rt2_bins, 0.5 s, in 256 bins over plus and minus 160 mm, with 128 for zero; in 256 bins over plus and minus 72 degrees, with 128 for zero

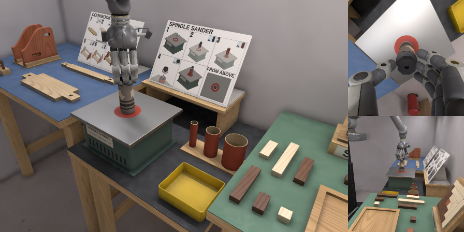R 612 77 1037, 0 0 -100, -52 -85 0, 42, tips 0 -34 176, 30 31 178, 0 31 178, -30 32 178. Camera 129 -654 1399, 60 60 -53, 71 -70 3

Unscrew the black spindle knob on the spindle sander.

0 128 129 128 128 128 132 197 128 131 127 128 126 127 128 131 127 128 127 129
